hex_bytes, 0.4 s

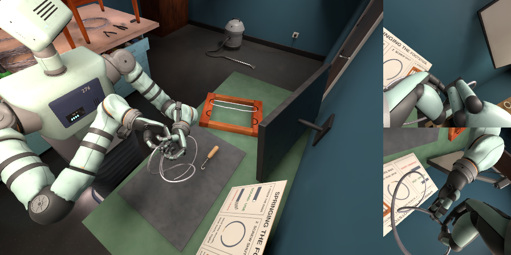R -74 430 291, 42 14 -90, 90 9 43, 0, tips 14 31 92, 16 43 92, 6 37 59. L -83 458 288, -74 -15 -65, -63 -15 76, 0, tips 15 -32 91, 16 -42 92, 6 -38 53. Base. Camera 834, 1 76 66, 100 -1 0

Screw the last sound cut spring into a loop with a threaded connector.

800800800800800800FFF800800800800800800800800800800800800800800800FFF800800800800800800800800800800800800
